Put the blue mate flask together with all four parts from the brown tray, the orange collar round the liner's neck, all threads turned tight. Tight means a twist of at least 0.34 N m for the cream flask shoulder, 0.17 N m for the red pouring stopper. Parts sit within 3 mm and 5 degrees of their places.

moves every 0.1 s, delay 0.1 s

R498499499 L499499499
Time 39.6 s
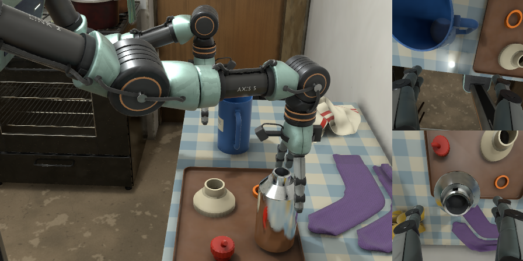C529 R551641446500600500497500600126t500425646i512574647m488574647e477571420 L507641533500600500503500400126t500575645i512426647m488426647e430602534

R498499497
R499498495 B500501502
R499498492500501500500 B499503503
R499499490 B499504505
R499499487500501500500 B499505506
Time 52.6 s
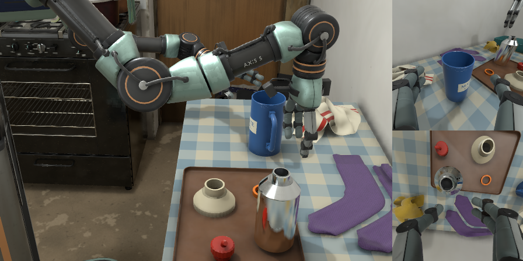C529 R553621452500600500488500599056t500463646i512535647m488536647e477585441 L537639561571529436433500426125t500572645i512430647m488430647e420604580

R483511488
R492510496
R497507500
hold
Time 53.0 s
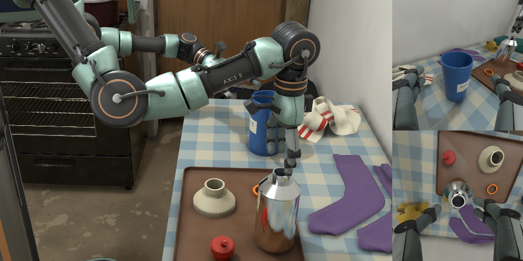C529 R545626445501600500486500599060t500461646i512538647m488537647e469587432 L537639561571529436433500426125t500572645i512430647m488430647e420604580

hold
hold
hold
R499499501
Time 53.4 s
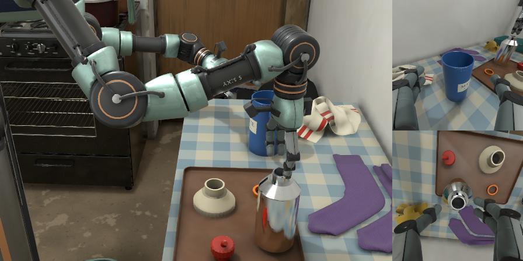C529 R545627445500600500486500599060t500461646i512538647m488537647e468587432 L537639561571529436433500426125t500572645i512430647m488430647e420604580

R500502501
R500507500
R499511500
R498514500499499500500
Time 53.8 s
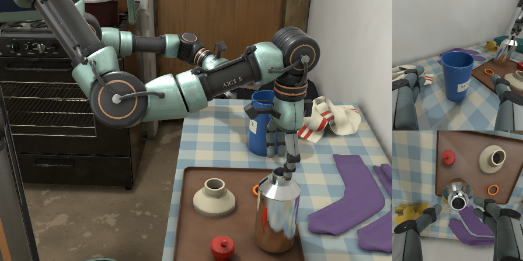C529 R545629445500600500486500599060t500461646i512538647m488537647e468588433 L537639561571529436433500426125t500572645i512430647m488430647e420604580

R498514500t500505500i500495500m500495500
R499512500
R499507501t500505500i500495500m500495500
R499503501t500502500i500499500m500499500
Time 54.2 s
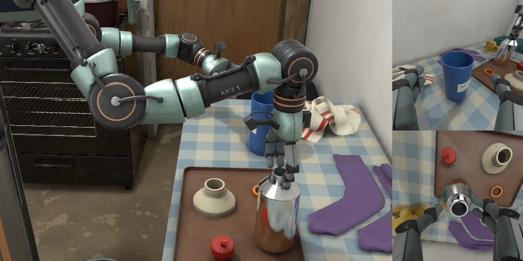C529 R545635445500600499485501599052t500465646i512534647m488534647e467589434 L537639561571529436433500426125t500572645i512430647m488430647e420604580

Rt500509498i500494499m500494499
Rt500503500i500497500m500497500
Rt500510500i500489500m500489500
Rt500510500i500489500m500489500
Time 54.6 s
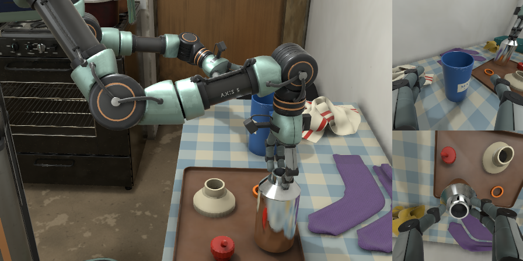C529 R546635445500600499485501599043t500470645i512530646m488530646e467589435 L537639561571529436433500426125t500572645i512430647m488430647e420604580

Rt500505498i500497499m500497499
Rt500503498m500499499
Ri500499499m500499499
Rt500508498i500494499m500494499
Rt500508498m500493499
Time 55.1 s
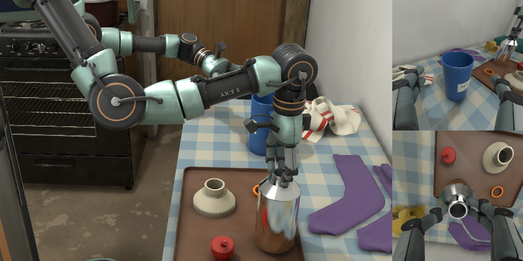C529 R546635445500600500485500599035t500475645i512526646m488526646e467589434 L537639561571529436433500426125t500572645i512430647m488430647e420604580

Rt500509498i500493499m500492499
Rt500509498m500491498
Rt500510498i500495499m500490498
Rt500511497i500494499m500489498
R497498501t500512496m500488497
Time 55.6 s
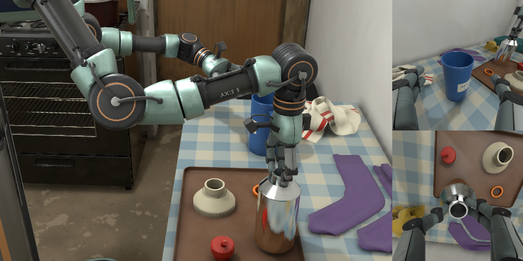C529 R546635445500600500485500599031t500476645i512522646m488527647e467589434 L537639561571529436433500426125t500572645i512430647m488430647e420604580

Rt500513496i500491498
hold
Rt500515495i500489497m500489497
hold
R499497501t500516494i500488496m500487496
R499489501
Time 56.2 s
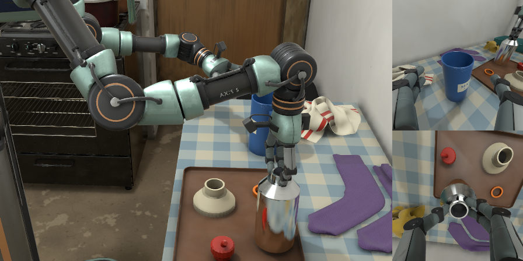C529 R545635445500600500485500599029t500477645i512522646m488524646e467589434 L537639561571529436433500426125t500572645i512430647m488430647e420604580

R499480504500499499500t500518493i500487496m500486496
R505478520500494499500
R512481539500489500500t500519492i500485495m500484495
R518482550500487501500
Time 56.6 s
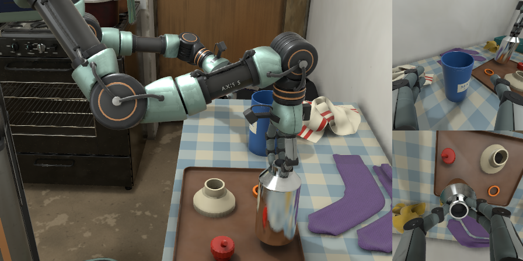C529 R546630448501600500482501598028t500478645i512522646m488524646e469589436 L537639560571529436433500426125t500572645i512430647m488430647e420604580

R520481552499487500500t500521492i500484495m500483495
R520479551499486499500
R519477550500486499500t500522491i500483494m500482494
R518475547500487500500
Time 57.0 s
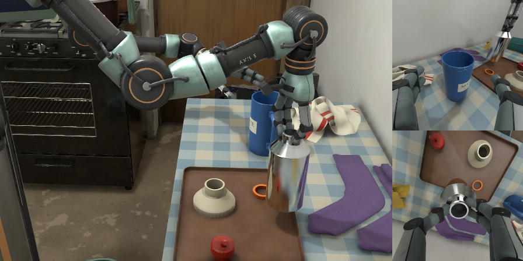C529 R555623469500600499463501593028t500478645i512522646m488524646e479587456 L538639561571529436433500426125t500572645i512430647m488430647e420604580

R518472546500486500500t500523490i500481494m500481494
R517470545500486500500
R515469546500486499500t500525489i500480493m500479493
R512467547500486499500
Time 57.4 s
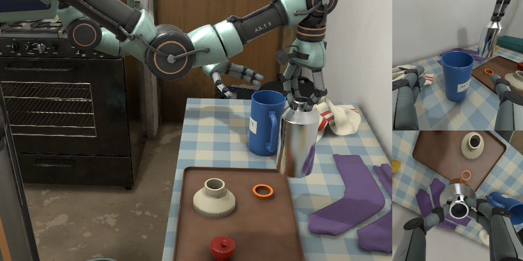C529 R564611490500600499444500583028t500478645i512522646m488524646e490574476 L537639561571529436433500426125t500572645i512430647m488430647e420604580

R509466547500486499500t500526488i500479492m500478493
R504466548500487500500
R498469547500487500500t500528487i500478491m500477492
R492472549500486499500
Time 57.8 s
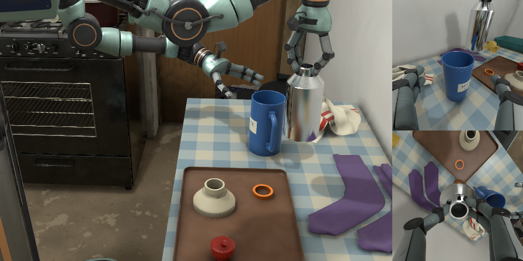C529 R568598510500600499429501570028t500478645i512522646m488524647e494561489 L537639561571529436433500426125t500572645i512430647m488430647e420604580

R487476549501486499500t500529486i500477491m500476491
R482483546501488500500
R480488541500489500500t500530485i500476490m500475490
R479495535500490500500
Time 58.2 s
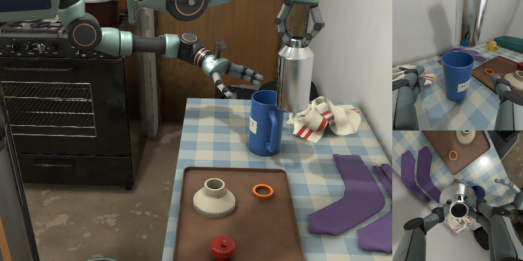C529 R563590530501600500417501555027t500478645i512522646m488524647e492555501 L537639561571529436433500426125t500572645i512430647m488430647e420604580

R481498530500491500500
R483500524500493500500
R485501520500494500500
R489501513501496500500
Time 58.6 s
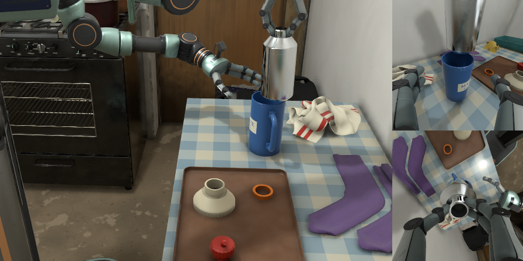C529 R556590541501600499411501546027t500478645i512522646m488524646e488555506 L537639561571529436433500426125t500572645i512430647m488430647e420604580

R492500508501497500500
R495499504
hold
hold
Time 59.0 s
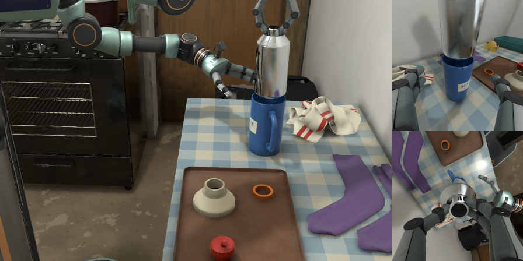C529 R553590546501600500409501541027t500478645i512522646m488524646e486556509 L537639561571529436433500426125t500572645i512430647m488430647e420604580

hold
hold
hold
R498498497
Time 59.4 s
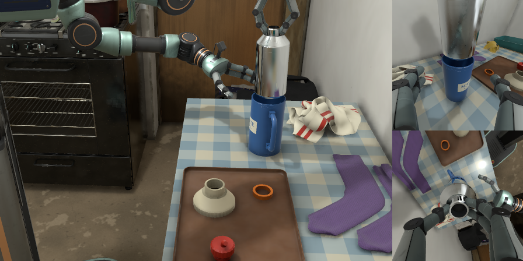C529 R553590546501600500409501542027t500478645i512522646m488524646e486556509 L537639561571529436433500426125t500572645i512430647m488430647e420604580

hold
hold
R498498499
hold
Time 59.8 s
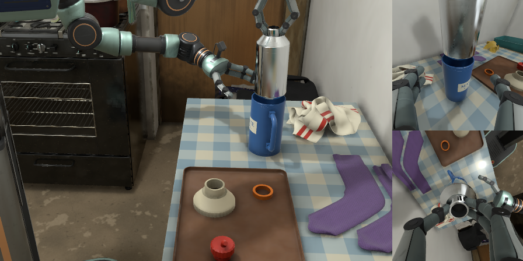C529 R553590545501600500409501542027t500478645i512522646m488524646e486557508 L537639561571529436433500426125t500572645i512430647m488430647e420604580

hold
R499502499501500501500
R499506499502500502500
R499508498
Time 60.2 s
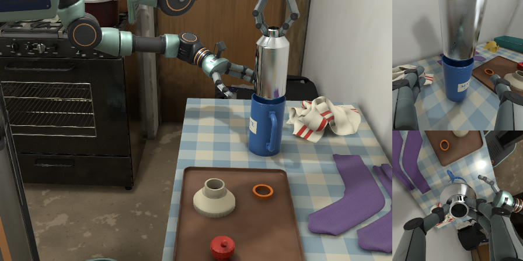C529 R553591545500600501409499542027t500478645i512522646m488524646e486557508 L537639561571529436433500426125t500572645i512430647m488430647e420604580

R499511499
R498517499
R498523499
R498531499
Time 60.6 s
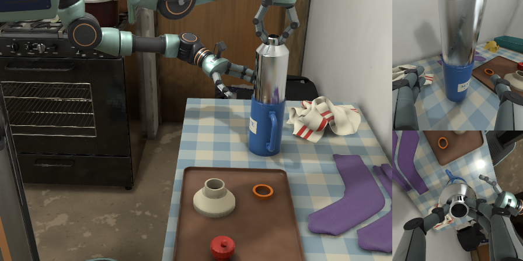C529 R554599545499600502409498542027t500478645i512522646m488524646e486560507 L537639561571529436433500426125t500572645i512430647m488430647e420604580

R499536499
R498541499
R499536499
R498530498
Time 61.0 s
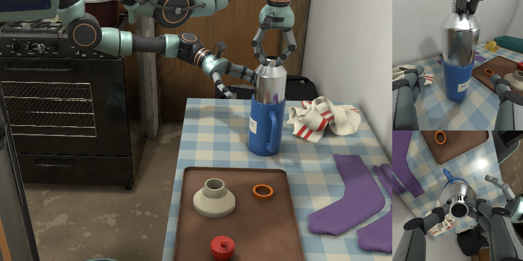C529 R554616545499600501409498542027t500478645i512522646m488524646e484563506 L537639561571529436433500426125t500572645i512430647m488430647e420604580

R498520498
R498510499
hold
hold
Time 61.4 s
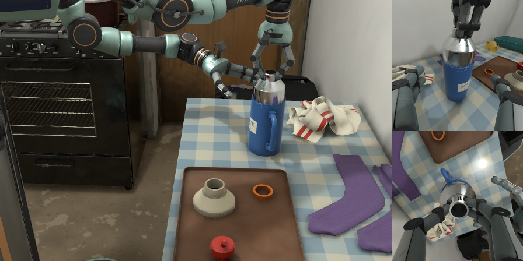C529 R554622545499600502409498542027t500478645i512522646m488524646e484564505 L537639561571529436433500426125t500572645i512430647m488430647e420604580

hold
hold
R498503499e503501500 L499504500e503504501
R498511499e503509500 L499512500e503512501
R498519499e503516499 L499520500e503519501
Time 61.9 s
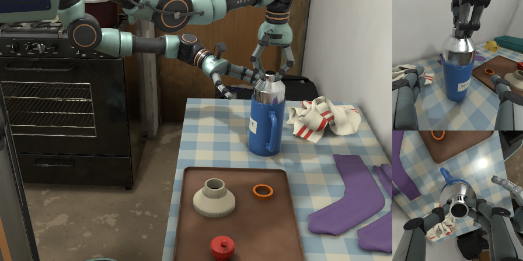C529 R554624545499600502409498542027t500478645i512522646m488524646e484567505 L537642561571529436433500426125t500572645i512430647m488430647e420606580

R498522499e503518499 L499523499e503521501
R498521499e503518499 L499522499e503520501
R498516499e502517500 L499517499e502521500
R498507499e503510500 L499507499e501514500
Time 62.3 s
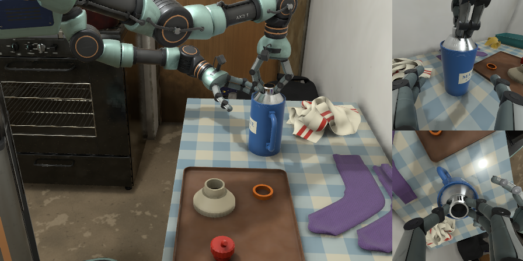C529 R554634545499600502409498542027t500478645i512522646m488524646e484575505 L537651561571529436433500426125t500572645i512430647m488430647e420615580

L498501499
hold
hold
hold
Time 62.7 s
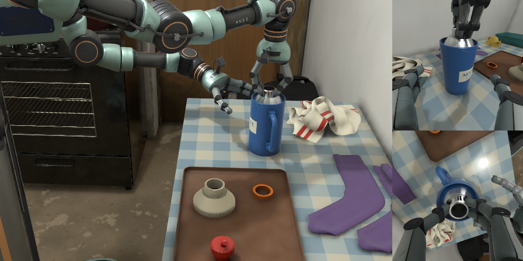C529 R554634545499600502409498542027t500478645i512522646m488523646e484577505 L537652561571529436433500426125t500572645i512430647m488430647e420616580

Rt500526488i500479492m500479492
Rt500511496i500491497m500491497
R498499498t500499500i500501500m500501500
Rt500498500i500502500m500502500
Rt500497500i500503500m500503500
Rt500497500i500504500m500503500
Rt500495500i500505500m500504500
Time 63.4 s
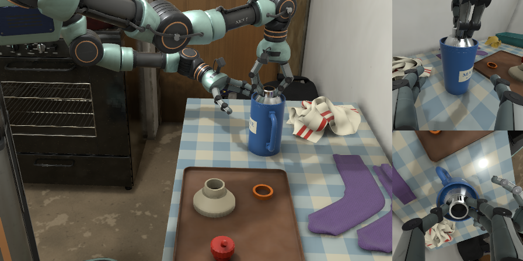C529 R554634545499600502409498542034t500475645i512525646m488527647e484577505 L537652561571529436433500426125t500572645i512430647m488430647e420616580

hold
Rm500501500
Rt500498500
R498498499t500497500i500503500m500502500
R498491499t500491501i500509501m500509500
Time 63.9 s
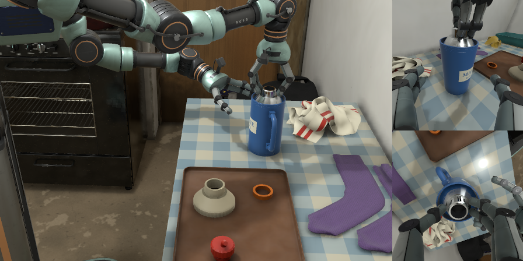C529 R554634545499600502409498542042t500470645i512529646m488529647e484577505 L537652561571529436433500426125t500572645i512430647m488430647e420616580

R499482498
R500477483500502500500t500494500i500506500
R499478464500504500500
R498489449500505500500m500501500
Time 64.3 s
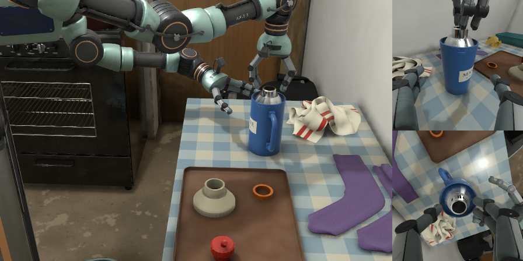C529 R554627541499600502410498543059t500462646i512537647m488538647e483581503 L537652561571529436433500426125t500572645i512430647m488430647e420616580

R497500444499505500500
R494512443499505500500
R492520448499505500500
R489529452499506500500
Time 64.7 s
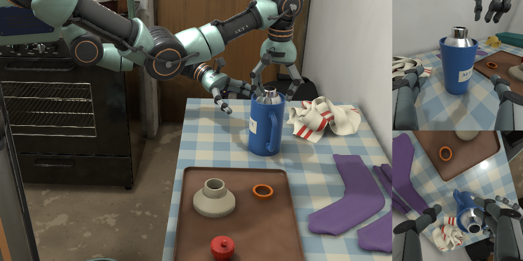C529 R552629519500600501413499550060t500461645i512538647m488538647e479594491 L537652561571529436433500426125t500572645i512430647m488430647e420616580

R488535458500506500500
R487541461500506500500
R487543465499505500500
R488547468499505500500
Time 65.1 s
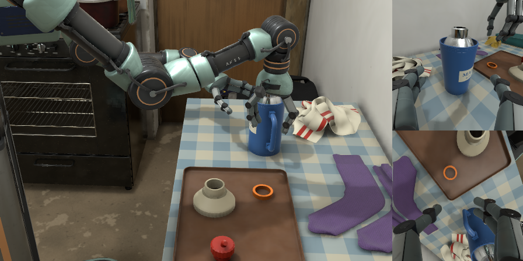C529 R548644502500600501418499557060t500461645i512538647m488538647e472604478 L537652561571529436433500426125t500572645i512430647m488430647e420616580

R491547472499505500500
R494544476499505500500
R497538483500504499500
R499530489500503499500
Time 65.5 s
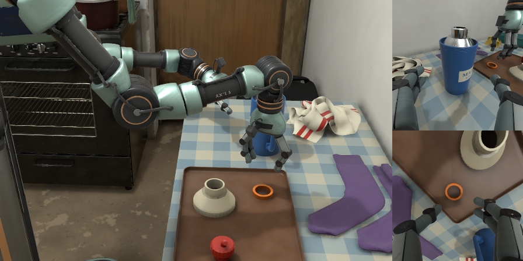C529 R545663491500600500422500562060t500461645i512538647m488538647e467609471 L537652561571529436433500426125t500572645i512430647m488430647e420616580

R499520496
R499510499
hold
R499500500500501500500
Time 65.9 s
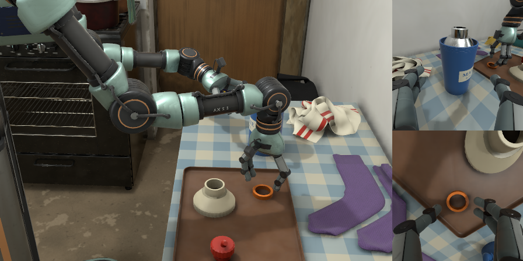C529 R545671489500600500423500564060t500461645i512538647m488538647e467609470 L537652561571529436433500426125t500572645i512430647m488430647e420616580

hold
hold
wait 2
R499499501
R500499501
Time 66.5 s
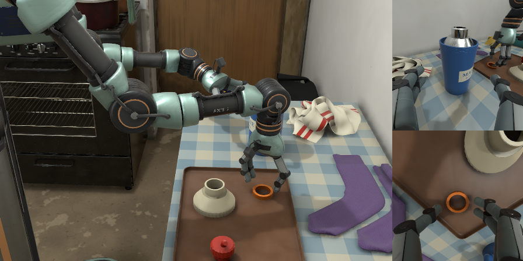C529 R545671489500600500424500565060t500461645i512538647m488538647e467609470 L537652561571529436433500426125t500572645i512430647m488430647e420616580

hold
hold
hold
R499506500
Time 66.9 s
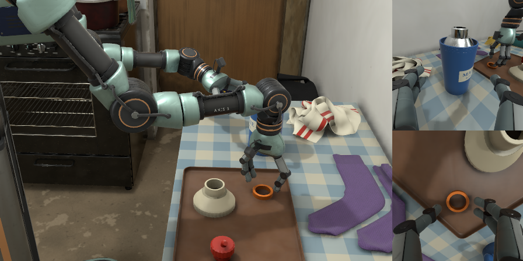C529 R545671489500600500424500564060t500461645i512538647m488538647e467609470 L537652561571529436433500426125t500572645i512430647m488430647e420616580

R499513500500499500500t500501500i500499500m500499500
R499516500
R499513500
R499508500
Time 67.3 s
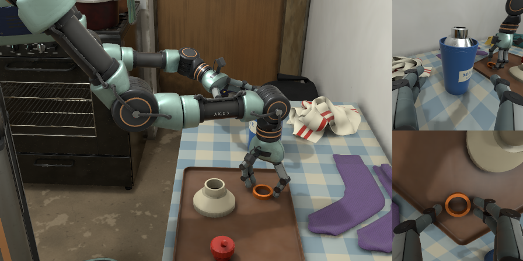C529 R545677489500600500423500564059t500462645i512537647m488537647e468608471 L537652561571529436433500426125t500572645i512430647m488430647e420616580

hold
hold
Rt500504500i500496500m500496500
Rt500511500i500489500m500489500
Rt500508499i500494499m500493499
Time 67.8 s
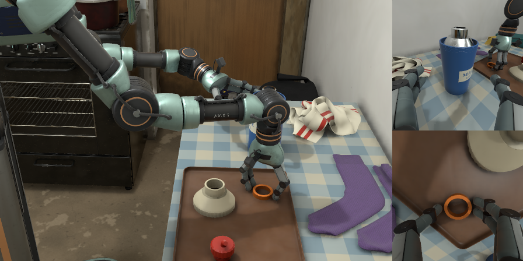C529 R545678489500600500423500564055t500464645i512535647m488536647e468608471 L537652561571529436433500426125t500572645i512430647m488430647e420616580

Rt500520495i500485497m500484497
Rt500529489i500477493m500478493
Rt500532487i500474492m500476492
Rt500532487i500472492m500474492
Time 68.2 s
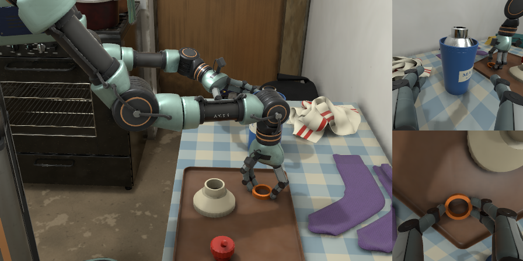C529 R545678489500600500423500564043t500470645i512531646m488530646e468608471 L537652561571529436433500426125t500572645i512430647m488430647e420616580

hold
hold
R499489500
R499478502
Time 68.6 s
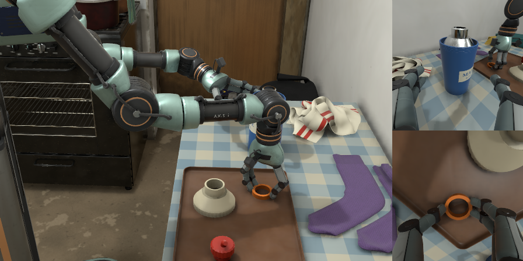C529 R545678489500600500423500564043t500471644i512530646m488530646e468608471 L537652561571529436433500426125t500572645i512430647m488430647e420616580

R502466512500498500500
R504459523500496500500
R507452529500494500500
R507452529500494500500
